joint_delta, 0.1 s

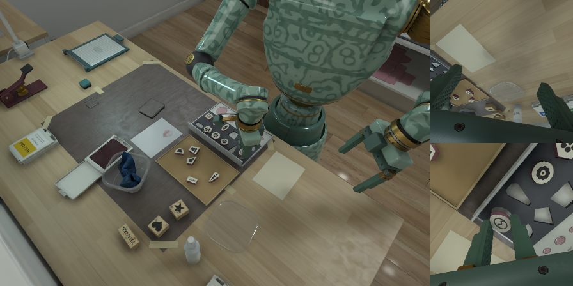R joints 52 19 -56 104 100 -140 -12, 445 -85 40, 1 0 -100, -79 -62 -1, 24. L joints 81 61 -71 123 108 -85 24, 467 196 177, 21 -36 -91, 86 50 0, 100. Torso joints 271. Base. Camera 951 60 753, -54 -26 -80, -46 89 2

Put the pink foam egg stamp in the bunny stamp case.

R488497503494480510494492 B500500500
